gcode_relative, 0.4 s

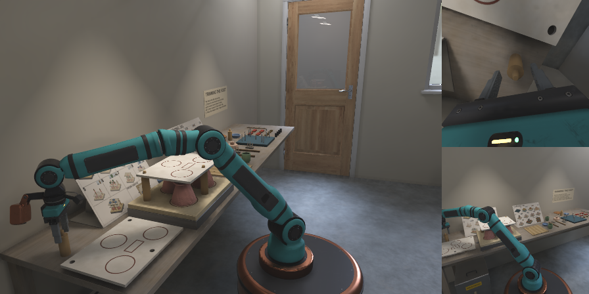R 918 359 81, 0 0 -100, -12 99 0, 62. Base. Camera 354 1319 648, 0 -96 -27, -100 0 -3

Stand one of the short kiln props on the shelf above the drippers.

G91 G1 X0.1 Y-0.4 Z-16.9
